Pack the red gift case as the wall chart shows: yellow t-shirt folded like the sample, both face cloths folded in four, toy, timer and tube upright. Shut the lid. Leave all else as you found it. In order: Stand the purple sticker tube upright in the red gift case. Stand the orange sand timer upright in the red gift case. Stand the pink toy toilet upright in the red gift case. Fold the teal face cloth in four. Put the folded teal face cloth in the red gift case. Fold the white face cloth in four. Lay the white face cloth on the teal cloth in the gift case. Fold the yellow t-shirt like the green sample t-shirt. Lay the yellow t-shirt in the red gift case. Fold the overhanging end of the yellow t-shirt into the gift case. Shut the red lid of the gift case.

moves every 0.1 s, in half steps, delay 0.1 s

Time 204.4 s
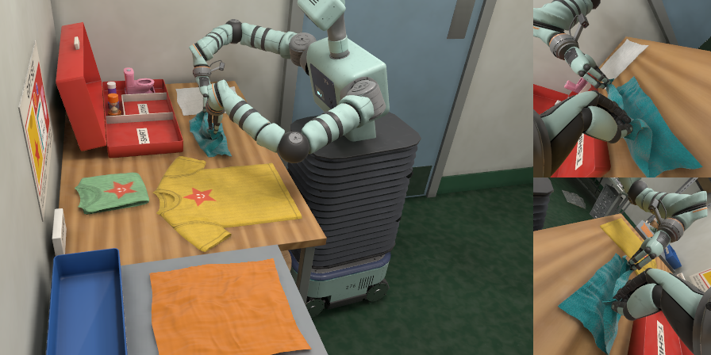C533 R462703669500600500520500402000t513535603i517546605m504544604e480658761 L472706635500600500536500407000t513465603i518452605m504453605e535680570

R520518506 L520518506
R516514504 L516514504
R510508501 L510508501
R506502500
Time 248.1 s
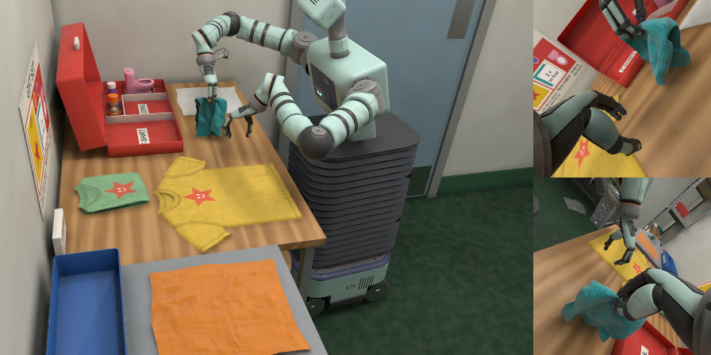C533 R466686655500600501523500403000t513535603i517548604m503547604e476647748 L492699621500600500600500508046t512490605i518432605m503432605e547666556

hold
hold
hold
hold
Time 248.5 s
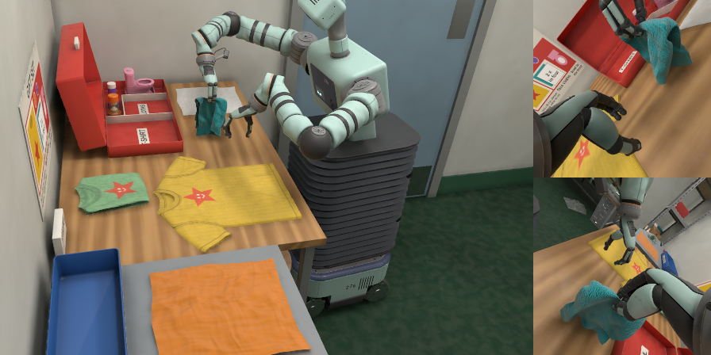C533 R466686655500600501523500403000t513535603i517548604m503547604e476647748 L492699621500600500600500508046t512490605i518432605m503432605e547666556

hold
hold
hold
hold
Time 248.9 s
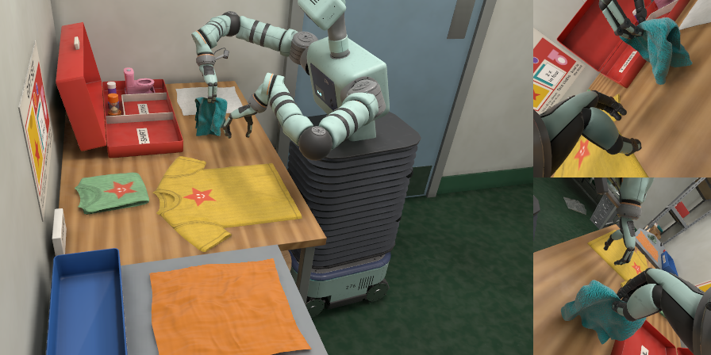C533 R466686655500600501523500403000t513535603i517548604m503547604e476647748 L492699621500600500600500508046t512490605i518432605m503432605e547666556

hold
hold
hold
hold
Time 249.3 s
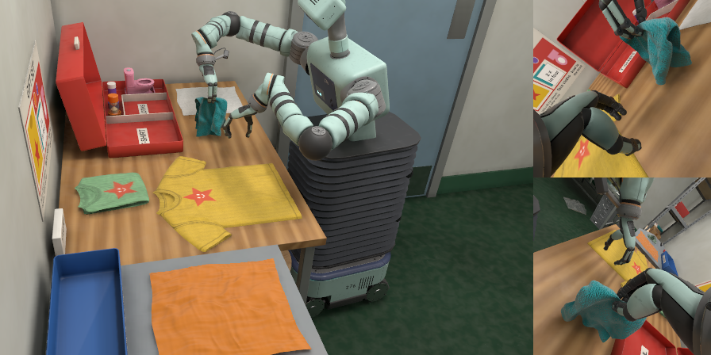C533 R466686655500600501523500403000t513535603i517548604m503547604e476647748 L492699621500600500600500508046t512490605i518432605m503432605e547666556

R500496506500504500500
R497494511500510500500
R493494518500516500500
R490492527500522500500
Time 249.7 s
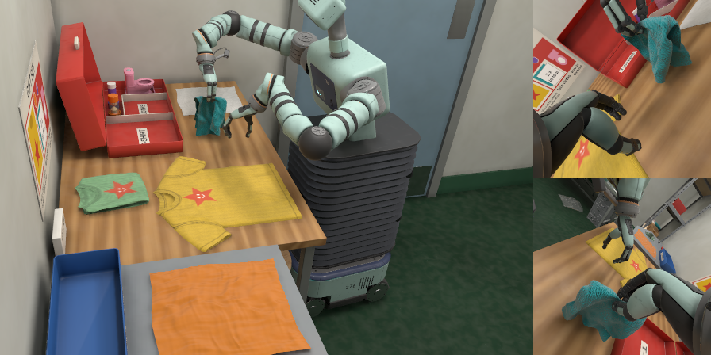C533 R465685657501600501516500401000t513535603i517548604m503547604e477646750 L492699621500600500600500508046t512490605i518432605m503432605e547666556

R489492531500526500500
R486492531501528501500
R486492531501530501500
R486492531500530500500
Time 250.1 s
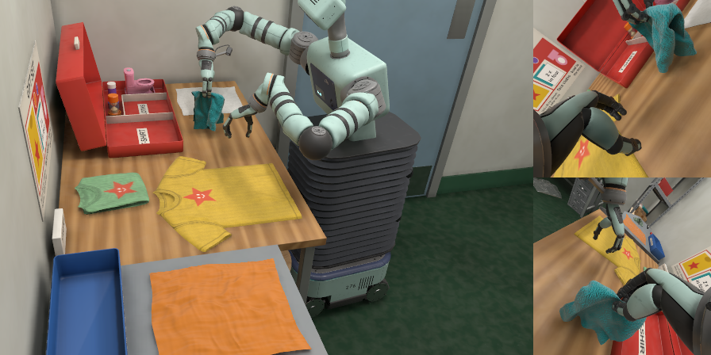C533 R462684664500600501495501400000t513535603i517548604m503547604e480643758 L492699621500600500600500508046t512490605i518432605m503432605e547666556

R486494531500528500500e516484524
R486494531500528500500
R486494531500528500500
R486496531500528500500
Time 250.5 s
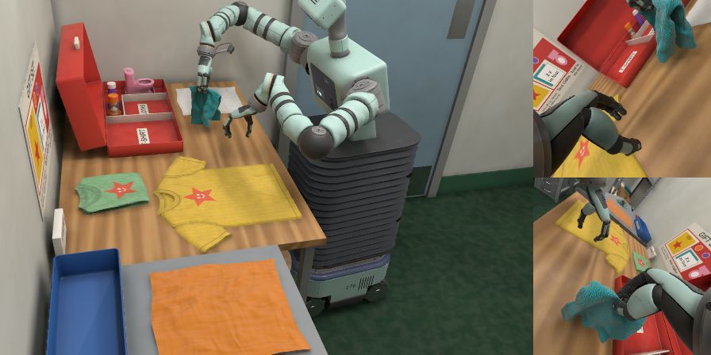C533 R458683670501600500475500403000t513535603i517548604m503547604e484640762 L492699621500600500600500508046t512490605i518432605m503432605e547666556

R486494531501528501500
R486494531501528501500
R485496530500528500500
R485496530500528500500
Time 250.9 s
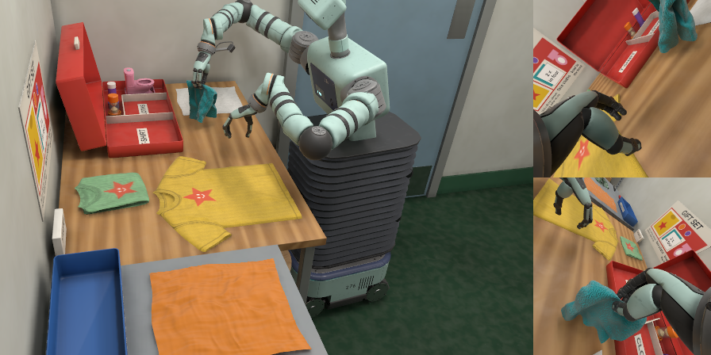C533 R454683678501600500453501412000t513535603i517548604m503547604e488638769 L492699621500600500600500508046t512490605i518432605m503432605e547666556

R486496531500528500500
R486498531501528501500
R486498531501528501500
R486498531500528500500
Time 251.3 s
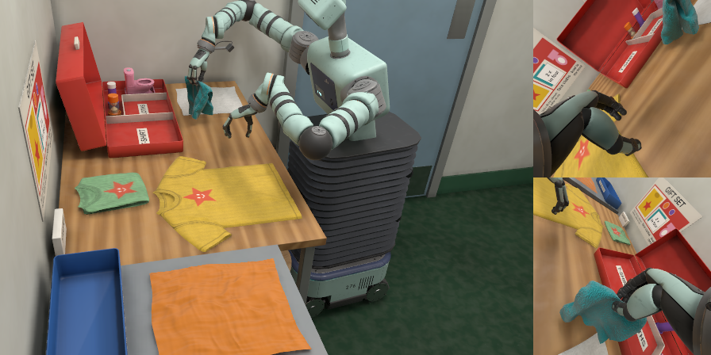C533 R450683685500600500435501424000t513535603i517548604m503547604e491637772 L492699621500600500600500508046t512490605i518432605m503432605e547666556

R485498533500530500500
R485498530500530500500
R485498530501528501500
R483498531501528501500
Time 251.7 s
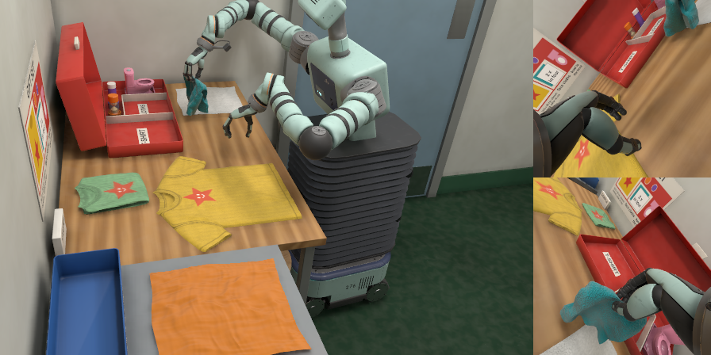C533 R446684692501600500419501441000t513535603i517548604m503547604e494637775 L492699621500600500600500508046t512490605i518432605m503432605e547666556

R483498531500528500500
R482500530500528500500
R483500528500528500500
R480500528501526501500
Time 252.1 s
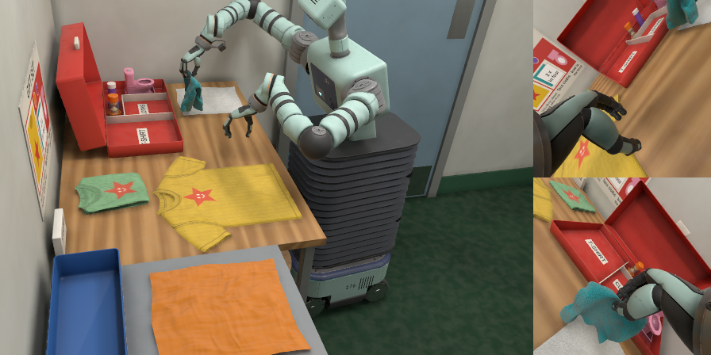C533 R442684699501600500408501460000t513535603i517548604m503547604e495637777 L492699621500600500600500508046t512490605i518432605m503432605e547666556

R472504523501518501500
R465508519500512500500
R462512510500508500500
R463512503501506501500
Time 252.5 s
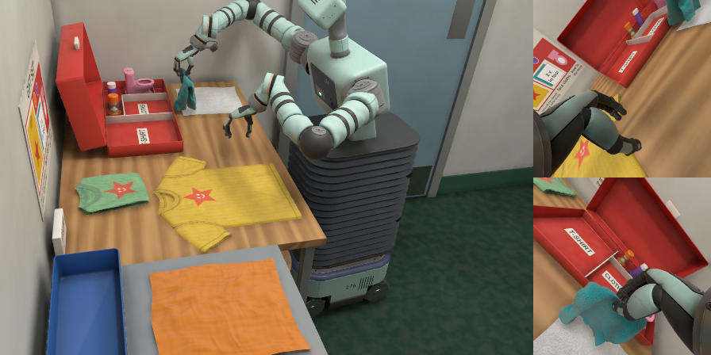C533 R434687703501600500405501470000t513535603i517548604m503547604e494638776 L492699621500600500600500508046t512490605i518432605m503432605e547666556

R465512496501504501500
R467512490
R469514489e479508476
R470516490e480504475
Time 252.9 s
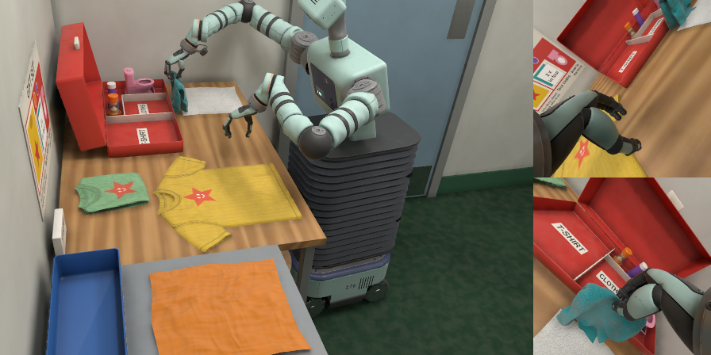C533 R426690702501600500404501472000t513535603i517548604m503547604e489640771 L491699621500600500600500508046t512490605i518432605m503432605e547666556

R472520492e480510477
R473522490
R473522490
R473522490
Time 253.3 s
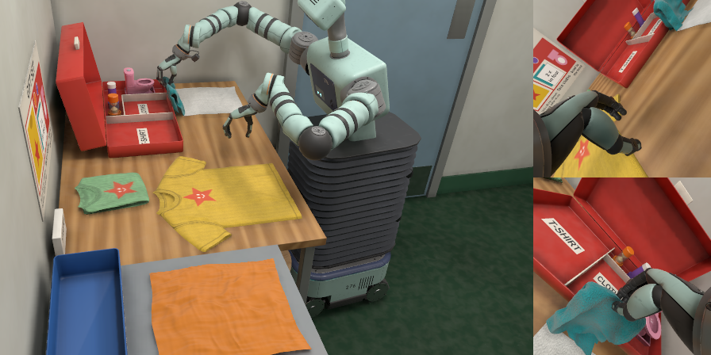C533 R419696700501600501404501472000t513535603i517548604m503547604e486642767 L491699621500600500600500508046t512490605i518432605m503432605e547666556

R473522490
R472520492
R473518490
R474516492
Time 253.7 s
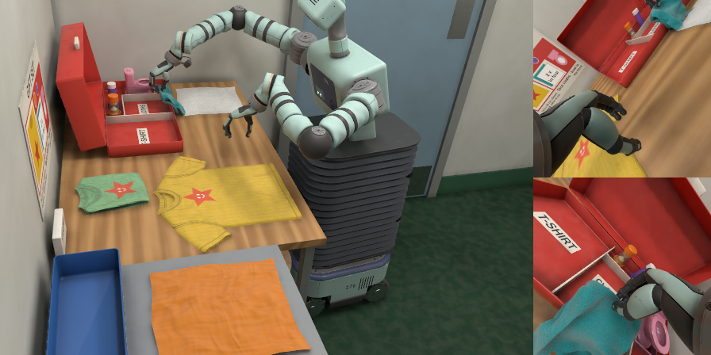C533 R412701698501600500404501472000t513535603i517548604m503547604e482646762 L491699621500600500600500508046t512490605i518432605m503432605e547666556

R482512493
R490506496
hold
R501496499
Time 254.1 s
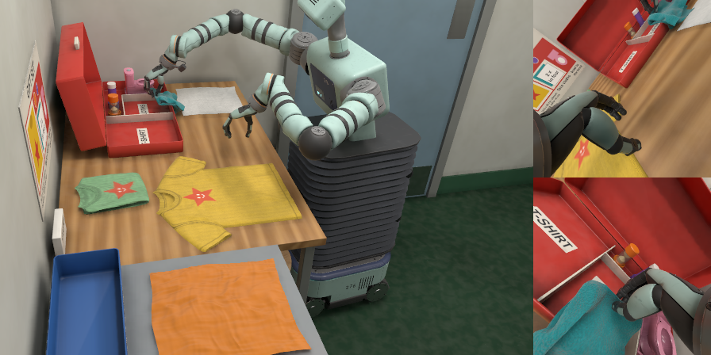C533 R409704697501600500404501472000t513535603i517548604m503547604e480647759 L492699621500600500600500508046t512490605i518432605m503432605e547666556

hold
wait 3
R499500499
R491502497
R483508494
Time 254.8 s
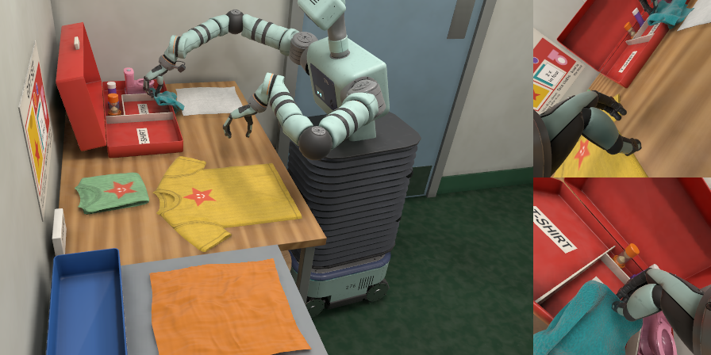C533 R408704697501600500404501472000t513535603i517548604m503547604e480648758 L492699621500600500600500508046t512490605i518432605m503432605e547666556

R476512493
R474514492
R474516492
R474516492499500501500
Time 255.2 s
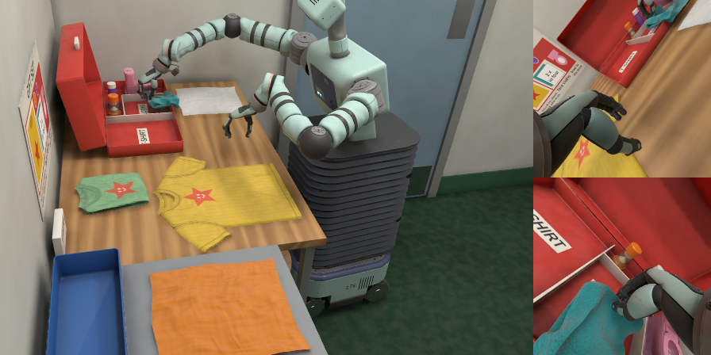C533 R402708695501600500404501472000t513535603i517548604m503547604e477652753 L491699621500600500600500508046t512490605i518432605m503432605e547666556

R474516492
R477516492
R477516492
R479514493
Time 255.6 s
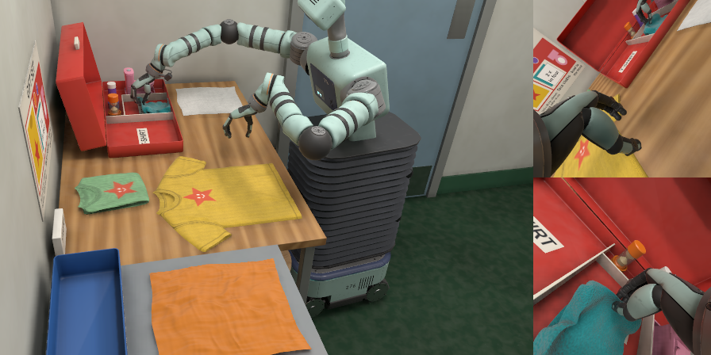C533 R396713693501600500404501472000t513535603i517548604m503547604e475656747 L492699621500600500600500508046t512490605i518432605m503432605e547666556

R483514494
R490510496
R494504497
hold
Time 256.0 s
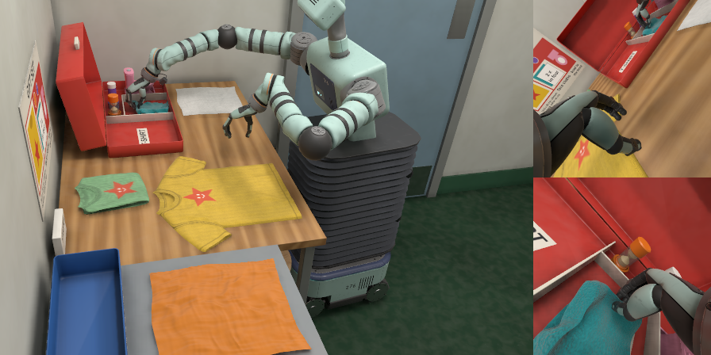C533 R392716692501600500404501472000t513535603i517548604m503547604e474659743 L491699621500600500600500508046t512490605i518432605m503432605e547666556

hold
R503496500
hold
Ri500493498
Rt501504499i500496499m500499500
R506496500t500497501i501501500m500502501
Rt500492502i501504501m500504501
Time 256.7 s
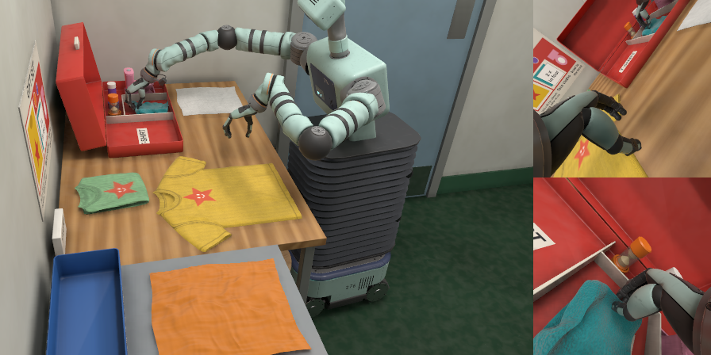C533 R392716692501600500404501472000t513535603i517548605m503548605e474659743 L492699621500600500600500508046t512490605i518432605m503432605e547666556

Rt499491502i501505501m500505501
Rm500503500
Rt500497500
hold
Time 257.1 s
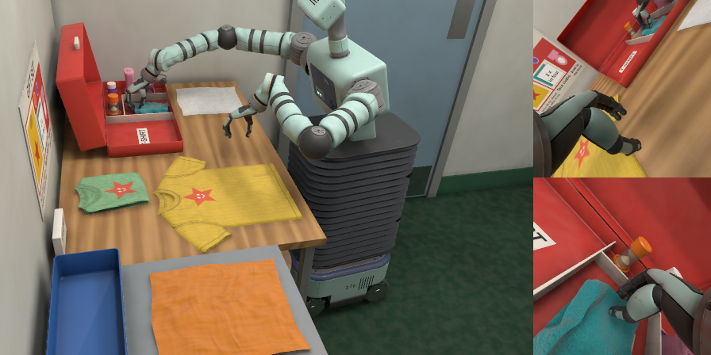C533 R393716692501600500404501472013t513527604i518553606m503552605e474659743 L492699621500600500600500508046t512490605i518432605m503432605e547666556

Rt500498500i500501500m500502500
R504496501t500497500i500502500m500503500
hold
R507496501t500496500i500504500m500504500
R507494501t500498500i500502500m500502500
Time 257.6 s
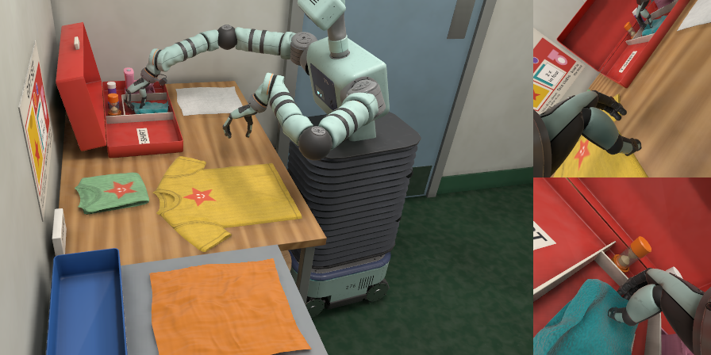C533 R393716692501600500404500472019t512524605i518555606m503555605e474658744 L492699621500600500600500508046t512490605i518432605m503432605e547666556

R506492500t500497500i500503500m500502500
R504492499
hold
hold
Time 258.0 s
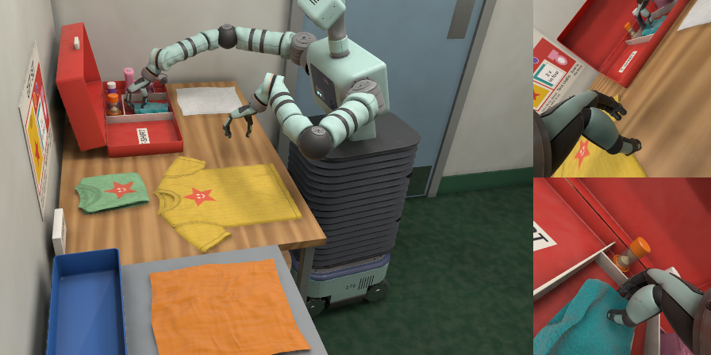C533 R393715692501600500404500472024t512521604i518558606m503557605e474658744 L492699621500600500600500508046t512490605i518432605m503432605e547666556

hold
R503492500
R503486500m500501500
R504476501
R506468500
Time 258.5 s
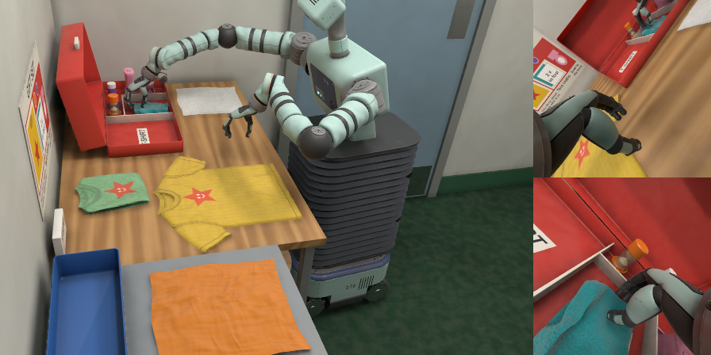C533 R393713692501600500404500472025t512521604i518558606m503558605e474657744 L491699621500600500600500508046t512490605i518432605m503432605e547666556

R506462500
R506458503t500498500i500502500m500502500e499482496
R509452503t500497500i500503500m500503500e501476499
R513448504500498500500t500498500m500502500
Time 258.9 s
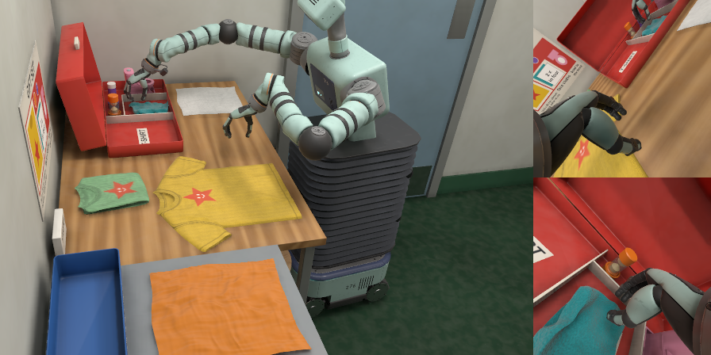C533 R394704692500600500404500472027t512519604i518559606m503559605e475652746 L491699621500600500600500508046t512490605i518432605m503432605e547666556

R521444510500496500500t500495500i499505500m500505500
R530440513500494500500t500498500i499502500m500502500
R537436517t500493500i500506500m500506500
R540436520500496500500t501498500i500501500m500501500
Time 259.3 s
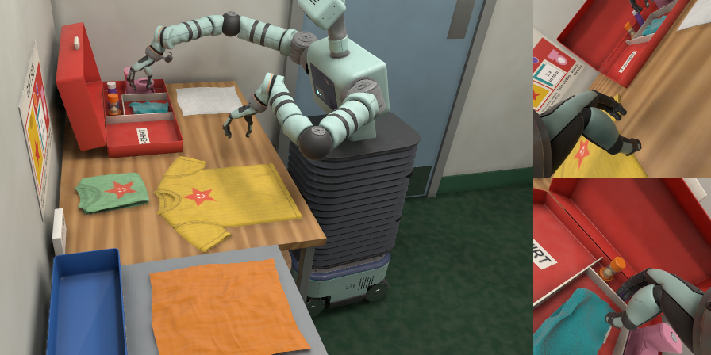C533 R400692695500600500405500469035t512516605i517563606m503563605e478646753 L491699621500600500600500508046t512490605i518432605m503432605e547666556

R533450515t501494500i500505500m500505500
R523466508501498499500
R511482503
hold
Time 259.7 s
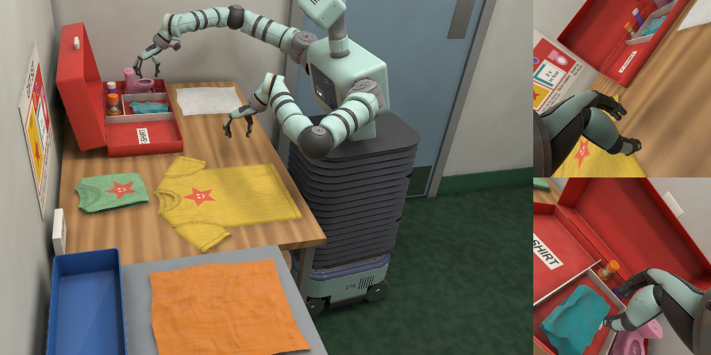C533 R404684697500600500406500467045t513510605i518568606m503568605e480642757 L492699621500600500600500508046t512490605i518432605m503432605e547666556

hold
hold
L497496514501500499500
L492496531i500499500
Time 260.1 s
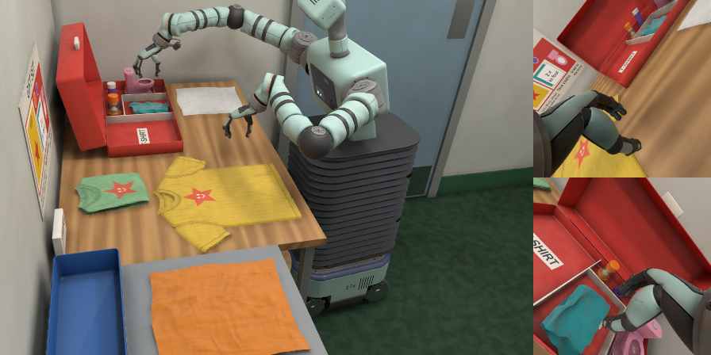C533 R404684697501600500406501467046t513510605i518568606m503568605e480642757 L491699623500600501600500508046t512490605i518432605m503432605e546666557

L483498557503500500500
L475498579504500501500e437512558
L474498589507498501500e435514568
L475500591507498501500m500499500
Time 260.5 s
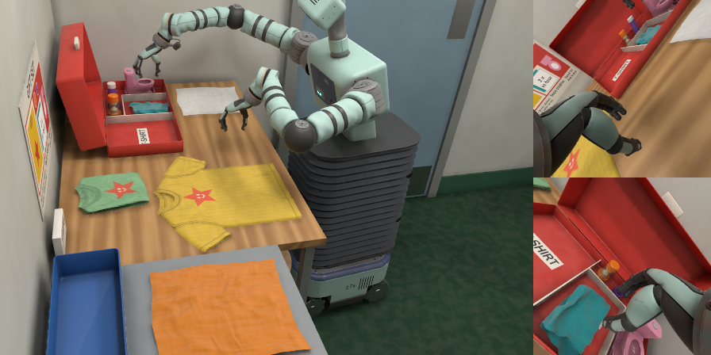C533 R404684698501600500406501467046t513510605i518568606m503568605e480642757 L486699638500600504600499508046t512490605i518431605m503432605e533667569

L475500588506498503500
L475500585507498501500
L475500582507500501500
L476500581507500501500t500501500i500499500
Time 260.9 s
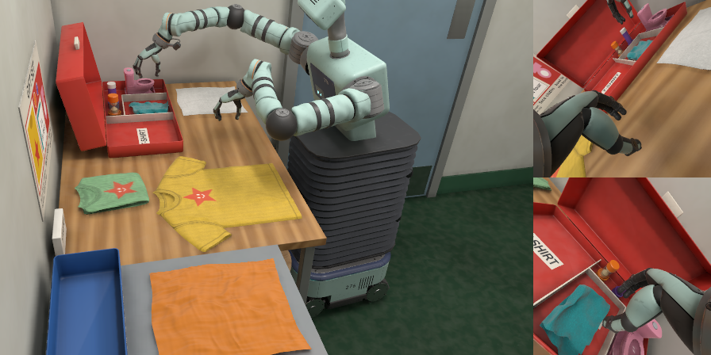C533 R404684698501600500406501467046t513510605i518568606m503568605e480642757 L480700658500600508600499509046t512490605i518431605m503431605e522667585

L476500578509498503500
L479502575509498503500
L479504572e483518565
L479504569506500503500
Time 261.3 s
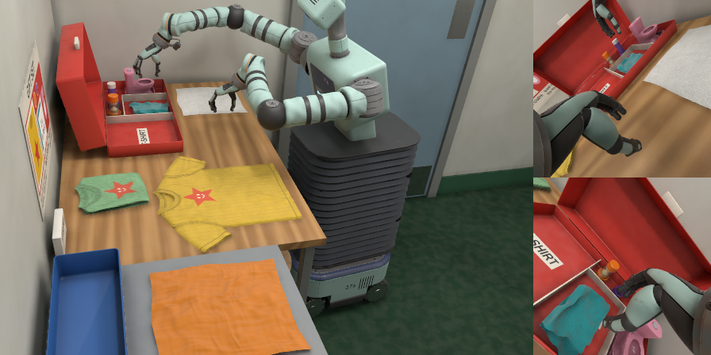C533 R404684698501600500406501467046t513510605i518568606m503568605e480642757 L474701675499599512599499511047t512491605i518431605m503431605e517668600

L479508569
L479512572
L479516572
L481520568
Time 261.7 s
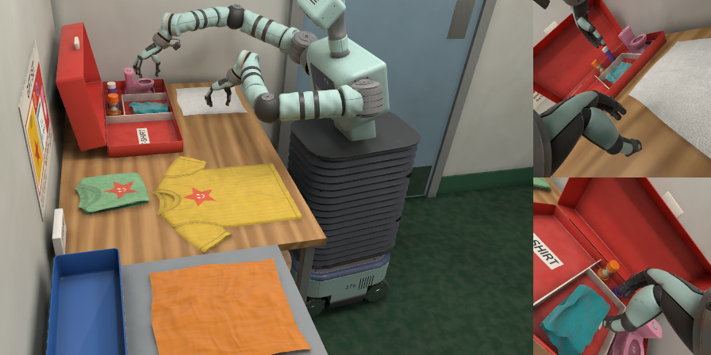C533 R404684698501600500406501467046t513510605i518568606m503568605e480642757 L469705692499599513599500511048t512491605i518431605m503431605e515670617

L483524559e502504564
L486524548e502488552
L490522535e502480538
L494520523e502484527
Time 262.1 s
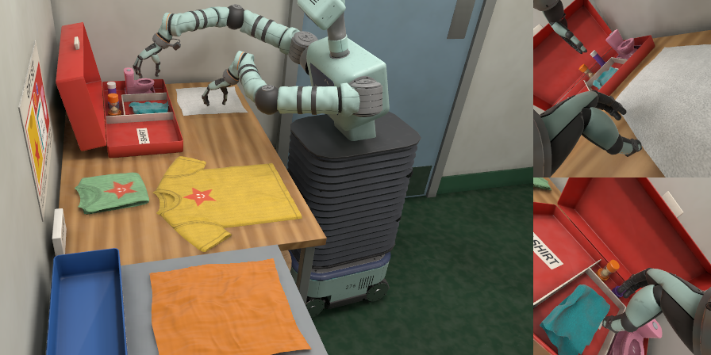C533 R404684698501600500406501467046t513510605i518568606m503568605e480642757 L465711703499599514599500511048t512491605i518431605m503431605e516667629

L497520514e502498518
L499518507
L500512503
L501506501e503518506
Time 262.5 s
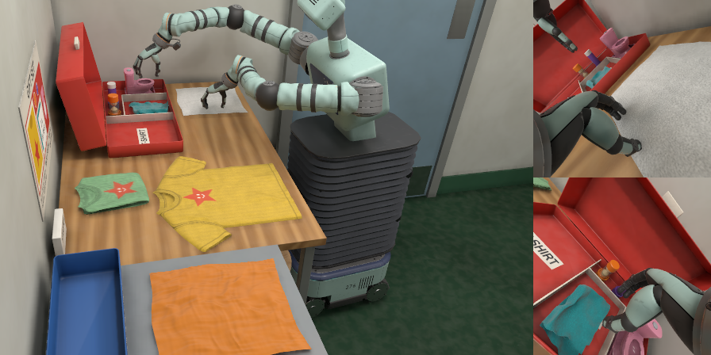C533 R404684698501600500406501467046t513510605i518568606m503568605e480642757 L465715706499599514599500511048t512491605i518431605m503431605e516668632

Le503516503
hold
hold
hold
L504500499
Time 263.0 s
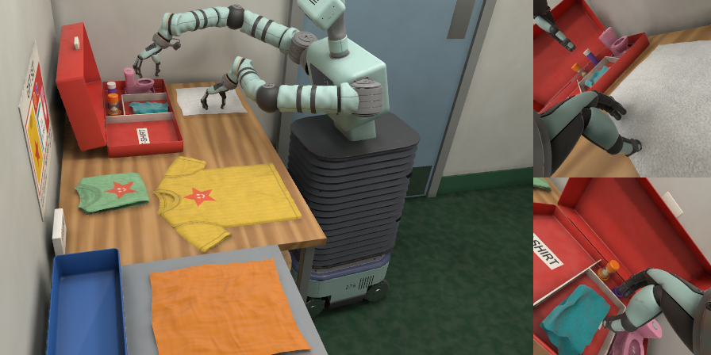C533 R404684698501600500406501467046t513510605i518568606m503568605e480642757 L464716706498599514599500510048t512491605i518431605m503431605e516669632

L504504499e500494503
L503508500e500490503
L501508499e500494503
L503508497e500500503
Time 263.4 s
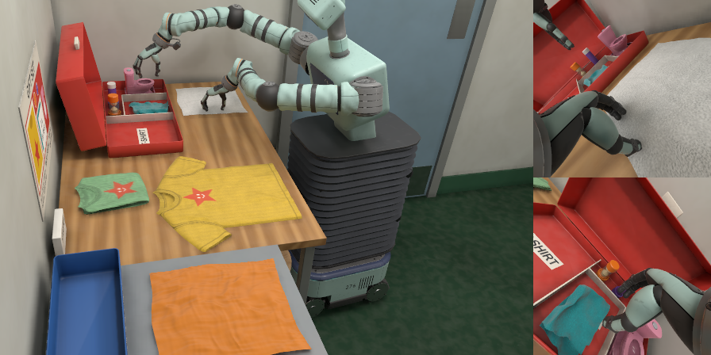C533 R404684698501600500406501467046t513510605i518568606m503568605e480642757 L465718706498599514599500510048t512491605i518431605m503431605e516668632

L503504497
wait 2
Lm500499501
hold
R504496499
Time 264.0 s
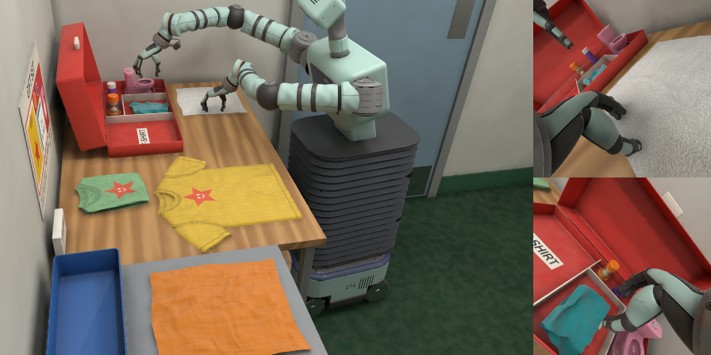C533 R404684698501600500406501467046t513510605i518568606m503568605e480642757 L464718706498599514599501510048t512491605i518431605m504431605e516668632

R508496497 L504502493m499499501
R514496497500498500500i500501500 L507502484e496492487
R525496494 L510502470499500499500e493478476
R535498490500498500500m501501500 L513502459497500497500m499499501e493474468
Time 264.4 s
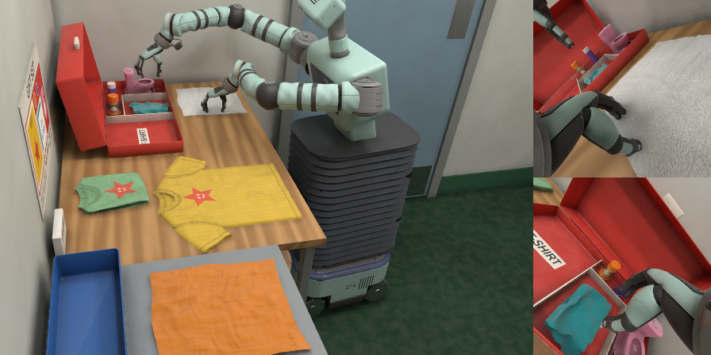C533 R407684697501600500406501466046t513510604i518569606m503568605e481642758 L465719703497599514599501510048t513491605i518431605m504431605e515665629

R542498488500496500500 L515502453497498497500e494482460
R544498490 L515502450497498497500
R544500490500496500500 L515502450496500496500m498499501
R545500488t500499500 L515502450494500497500
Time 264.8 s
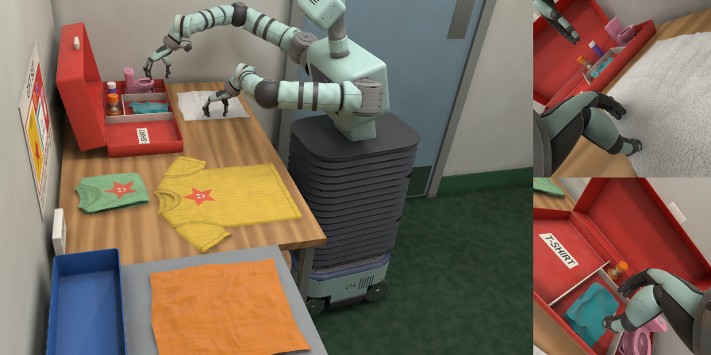C533 R416685695500600500407500464047t513510604i518569606m504569605e484641763 L468718693498599511599501510048t513491605i518431605m504431605e514661619

R547500487499496499500 L515502450
R547500487e507492510 L515502450497500497500
R548502488501496499500 L515502450497498497500
R551504488 L515502450496498499500
